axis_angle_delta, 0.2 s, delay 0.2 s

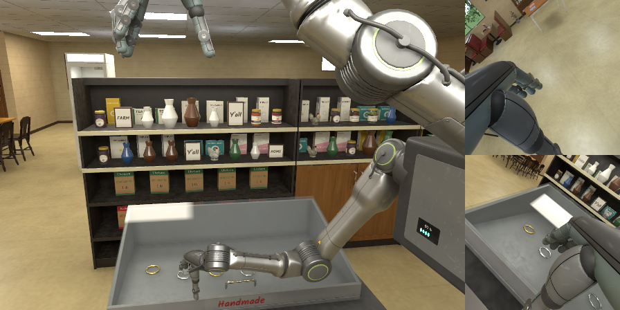R 707 -464 191, 16 -23 -96, 33 -90 27, 114, tips 18 -13 147, 25 123 149, 4 124 149, -15 125 145, -33 123 122. L 728 -26 964, 0 0 -100, -100 0 0, 114, tips 18 13 147, 25 -124 148, 5 -124 149, -15 -125 145, -33 -123 122. Camera 703 540 925, -14 -96 -25, -99 15 1

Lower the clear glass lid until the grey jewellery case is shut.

done
